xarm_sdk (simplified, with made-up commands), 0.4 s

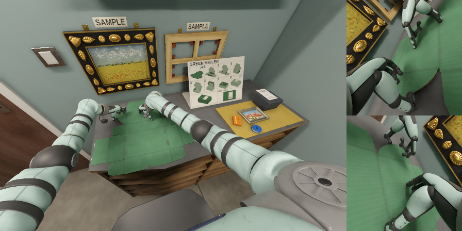R 628 -16 10, 0 -1 -100, 82 57 -1, 63, tips 10 -12 102, 13 91 103, 5 36 62. L 668 129 11, 9 -11 -99, -62 77 -14, 29, tips 12 -11 91, 13 -67 91, 5 -37 62. Base. Head -18 44. Camera 103 -23 564, 64 -22 -74, -31 -95 2
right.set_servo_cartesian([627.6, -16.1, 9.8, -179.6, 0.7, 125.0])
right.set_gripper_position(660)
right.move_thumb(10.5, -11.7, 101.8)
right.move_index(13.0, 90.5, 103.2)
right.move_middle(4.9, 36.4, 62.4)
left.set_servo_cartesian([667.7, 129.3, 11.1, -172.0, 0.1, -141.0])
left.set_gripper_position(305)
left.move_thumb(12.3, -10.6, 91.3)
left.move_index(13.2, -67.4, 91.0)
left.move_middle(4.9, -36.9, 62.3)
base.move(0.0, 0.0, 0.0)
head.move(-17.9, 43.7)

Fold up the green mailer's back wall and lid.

right.set_servo_cartesian([626.6, -17.0, -6.6, -180.1, 0.3, 124.9])
right.set_gripper_position(501)
right.move_thumb(17.5, -3.7, 103.8)
right.move_index(15.9, 91.5, 102.2)
right.move_middle(4.8, 36.4, 62.3)
left.set_servo_cartesian([670.4, 124.4, 10.2, -171.9, -0.1, -140.7])
left.set_gripper_position(140)
left.move_thumb(16.0, -14.7, 88.3)
left.move_index(13.4, -67.4, 90.8)
left.move_middle(4.9, -36.9, 62.2)
